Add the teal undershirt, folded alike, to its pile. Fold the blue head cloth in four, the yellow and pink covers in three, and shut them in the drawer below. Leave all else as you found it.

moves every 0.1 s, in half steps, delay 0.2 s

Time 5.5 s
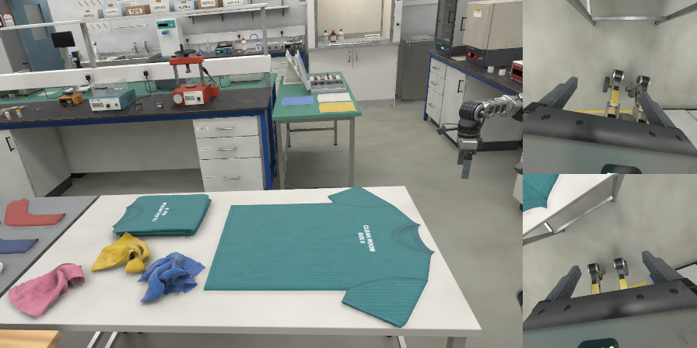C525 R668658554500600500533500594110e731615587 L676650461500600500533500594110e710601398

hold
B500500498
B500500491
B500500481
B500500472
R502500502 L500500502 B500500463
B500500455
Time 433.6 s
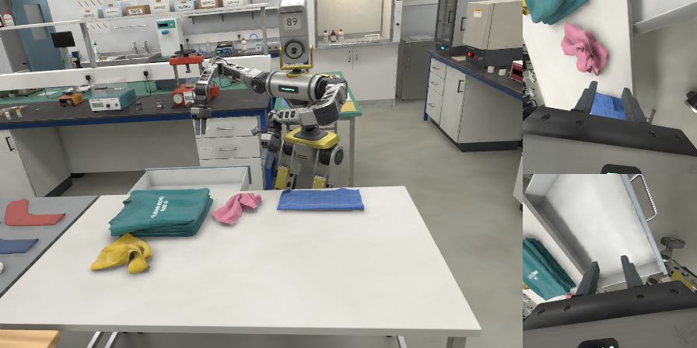C525 R414653698488596474542529586040e437587782 L493668619472582450541557571045e554606593

R514516492490500488500e501554515
R520518483488498488500e498558508
R523518474488494488500
R530514463488490488500
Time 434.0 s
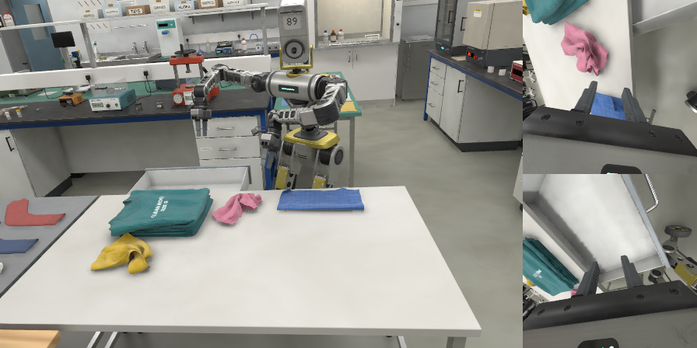C525 R416656698496594466546532583040e437599786 L493668619472582450541557571045e554606593

R535514456488488488500e487554483
R541510449488484488500e483544472
R544502441490480490500e479540463
R548500440491476492500e478542457
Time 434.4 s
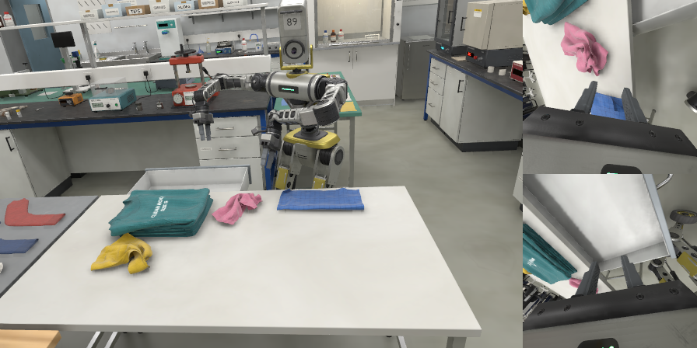C525 R421659691506591459543535583040e436608784 L493668619472582450541557571045e554606593

R551496439493474497500e477536453
R553494439494472499500e474524444
R555490439494470499500e473514440
R556488444496468501500e474504436
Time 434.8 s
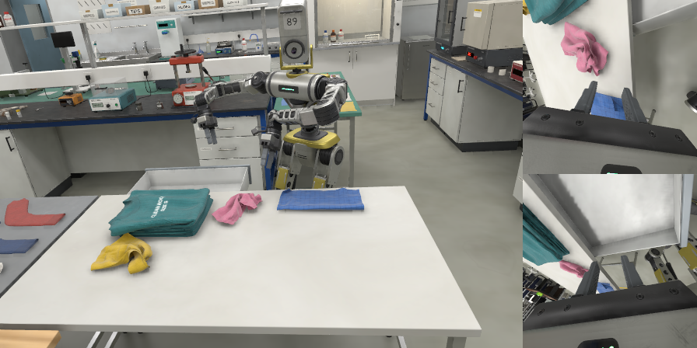C525 R432659678518587455531538587040e431617774 L493668619472582450541557571045e554606593

R553486449499468506500e475494432
R550484455500468510500e477484430
R546486460502470513500e480480435
R541486467503470515500e484476438
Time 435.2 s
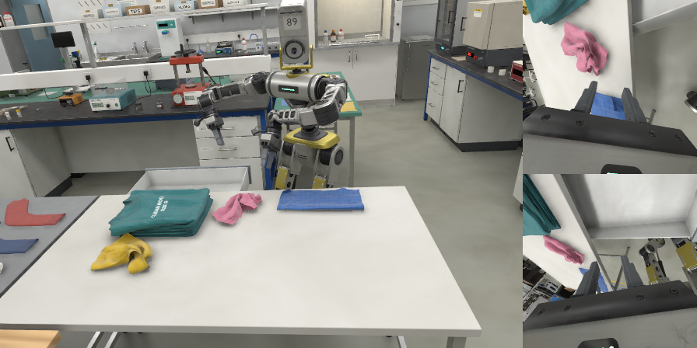C525 R443657666527587459509541591040e425618760 L493668619472582450541557571045e554606593

R536488472505472515500e486464438
R531490477507474518500e489460443
R524490482506474520500e492454447
R517490487506476520500e495450450
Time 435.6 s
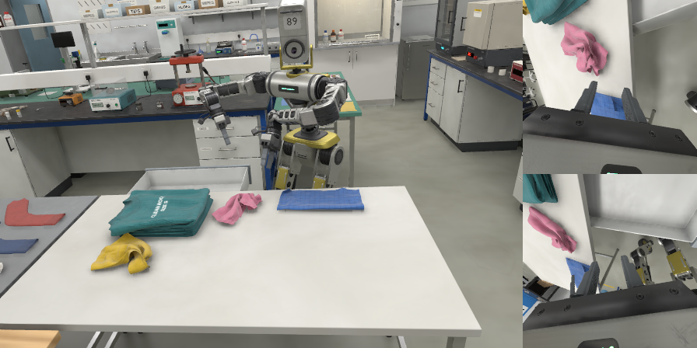C525 R453654659526591467484538591040e421612746 L493669619472582450541557571045e554606593

R510490490508480522500e501450453
R505490493508482522500e501454462
R501494496508484520500e505456466
R496494497508486520500e505454473
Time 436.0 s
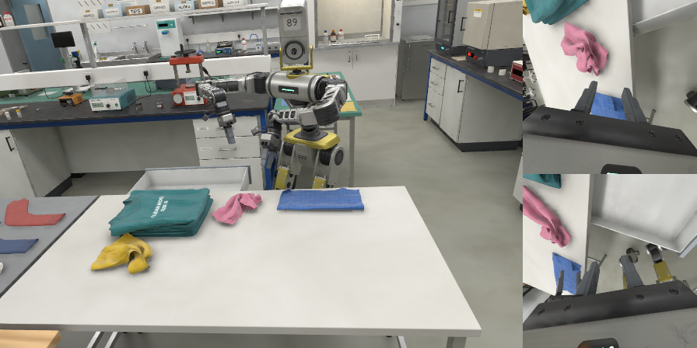C525 R456652655517596476463529588040e420602736 L493668619472582450541557571045e554606593

R496492499506488520500e510458471
R494490499507490518500e509460477
R491494502507492516500e510464480
R489494502506494513500e509470485
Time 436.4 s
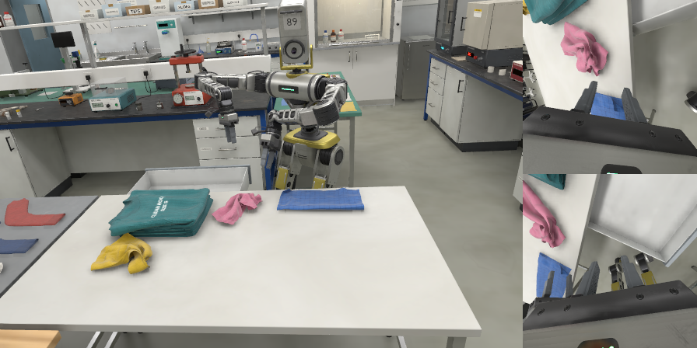C525 R456650655504598483450517585040e422592729 L493668619472582450541557571045e554606593

R490494500504496511500e509474487
R492494500502496509500e505482493
R496496501503498507500e505484493
R498498502501498504500
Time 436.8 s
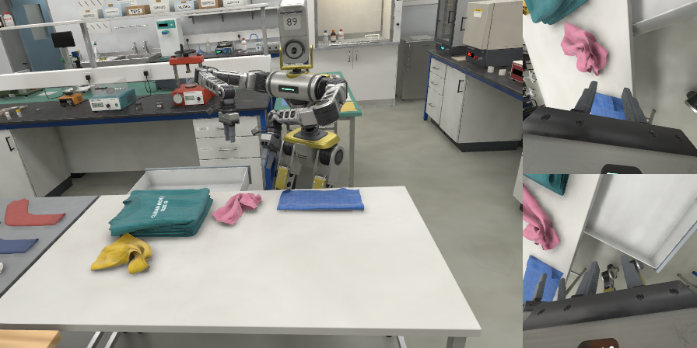C525 R454649655495599487445508583040e424586726 L493668619472582450541557571045e554606593

hold
R498500500500500500500
hold
hold
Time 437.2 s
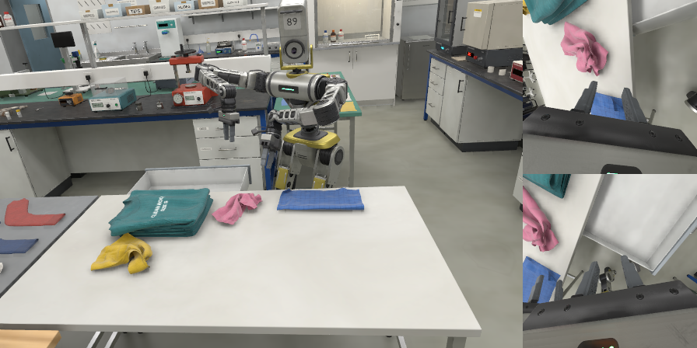C525 R453648655491599488443505582040e424584725 L493669619472582450541557571045e554606593

R502502498 L492496488502506498500
R505504495 L484492477505514495500
R508508491502498500500 L477488463508522491500
R510510490502496502500 L470486455509528487500
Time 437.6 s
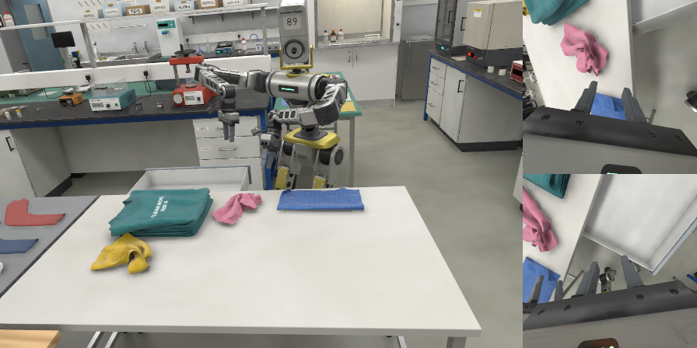C525 R453649655492599488444505582040e424584725 L492668618471582451542557571045e555606592

R511512488502496502500 L466484453509532487500
R511512488502496500500 L468484455511532488500
R511510486502496500500 L470486455511532488500
R513510484 L470488457509532487500
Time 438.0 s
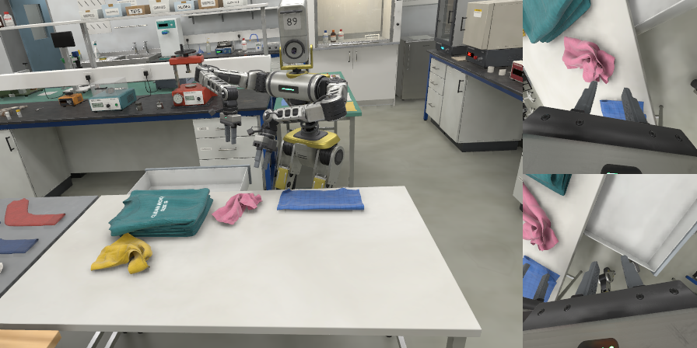C525 R455651653491599489442504581040e425584721 L486665609470588462560548564045e561601591

R513510484502496502500 L470488464509532487500
R513510484 L473490470509532487500
R513510484502496500500 L474492475509532487500
R514510482502496500500 L476492479511532488500
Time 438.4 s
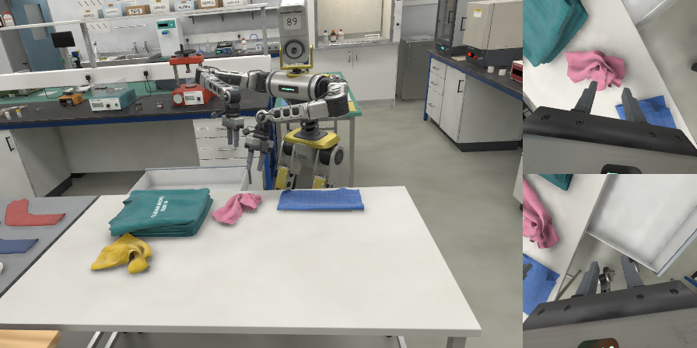C525 R458653650490599490440502580040e426585716 L480663600471593476577537551045e563599590

R516510483 L476494487511532488500
R516510481502498502500 L479498492509532487500e470494508
R516508481502496500500 L480500498504534489500e466498510
R516508481 L479500502502534490500e467504510
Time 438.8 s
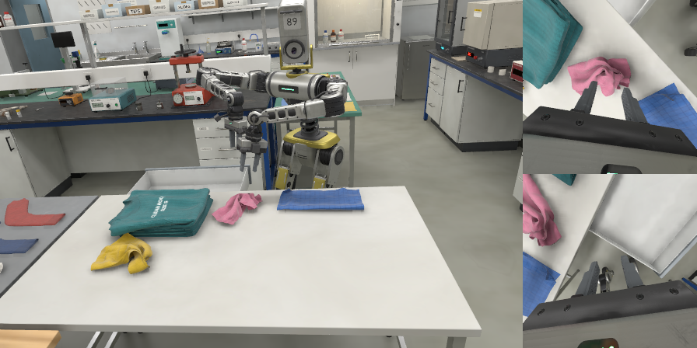C525 R461655646490599491438501578040e428586710 L474661596476597490590526534045e559599591

R518510479500496498500 L481500504500534492500e467506510
R519510477500496498500 L481500502497534493500e469502510
R519510475502496498500 L481502502497536493500e473500511
R519508475502496498500 L483502503497536493500
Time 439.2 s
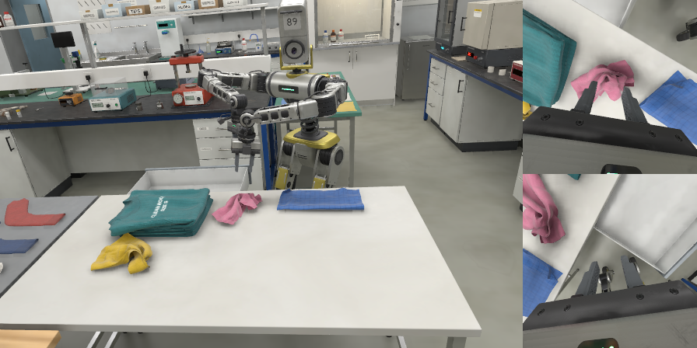C525 R465657642490599492436500577040e430587705 L470661596482598497598518511045e551599593

R521508476503496496500 L483502503497534493500
R523510474501496496500 L483502503497534493497
R524510472500496498500 L483502503498534491500
R522508472502496498500 L483502503498534491500
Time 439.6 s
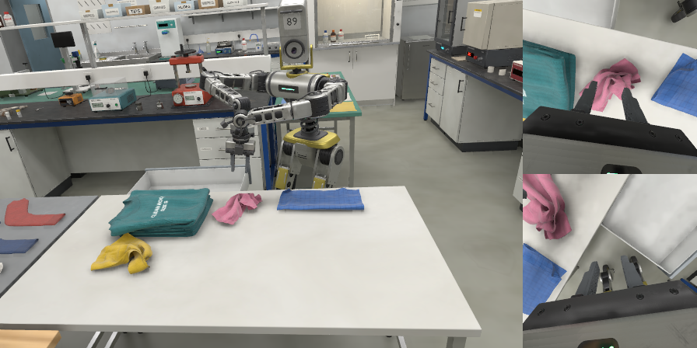C525 R469659636492599494433500575040e434589698 L466661596487599499598513484045e545600596

R524508472 L483502503499534494500
R524508470500496498500 L484504501499534494500
R525508468500496498500e527506468 L485504501497534493500
R525508468503496496500e528504469 L485504503497534493500
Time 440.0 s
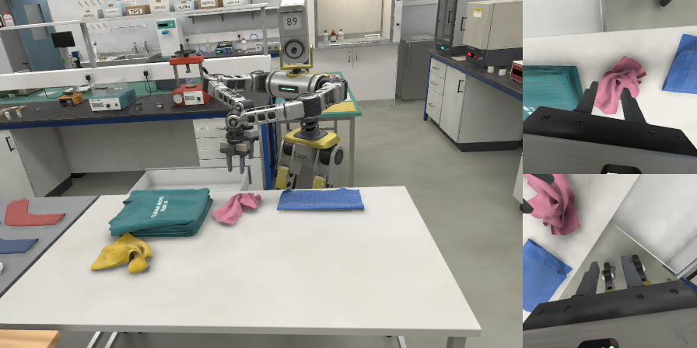C525 R474661630494600495432499573040e438591692 L462662597492600501591507460042e539601600

R524506472 L487506502497532493500
R521506476500498498500 L488506500499526496500
R516506481500498498500 L492504500499520496500
R511504486 L494502501498514498500
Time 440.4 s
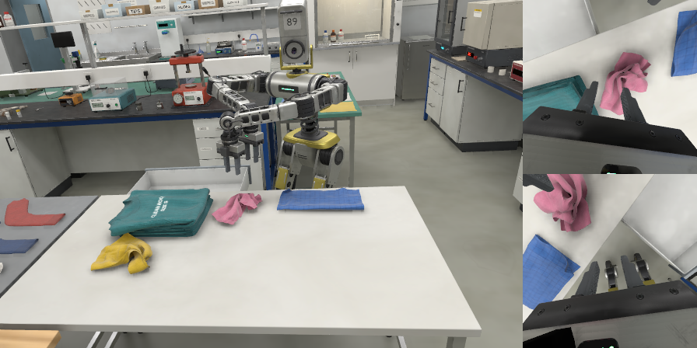C525 R479663624496600496430500571040e444593685 L459663597498600501579502438042e532602604

R505500493500498500500
R502500498 L500500500500502500500
L500500500
hold
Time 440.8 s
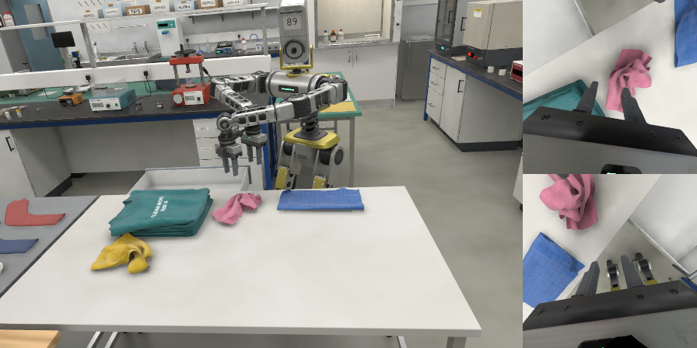C525 R482663621497600497429500570040e446594683 L458663597500600500571500430042e530603606

hold
B500500506
B500500518
B500500532
R502500498 L503500496 B500500544
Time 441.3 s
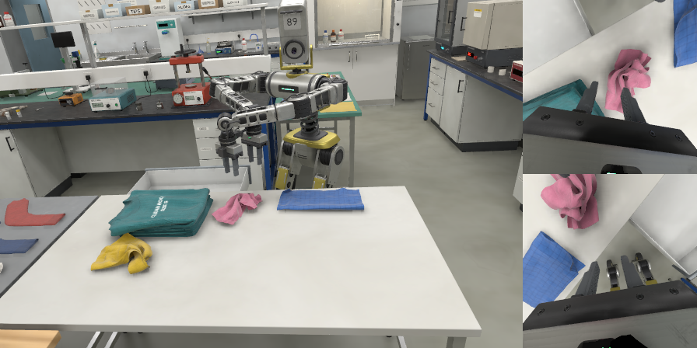C525 R484664619497600496427500568040e447594681 L460663596500600500573500431042e532603606

R502500498 B500500555
L502500498 B500500563
B500500570
L502500500 B500500574
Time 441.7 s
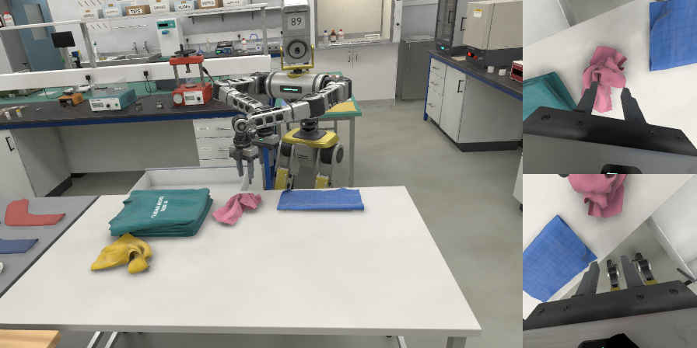C525 R496664612497600496419500558040e451594670 L477663585500600500581500442042e543603605

R502500498 B500500576
B500500576
B500500573
B500500568
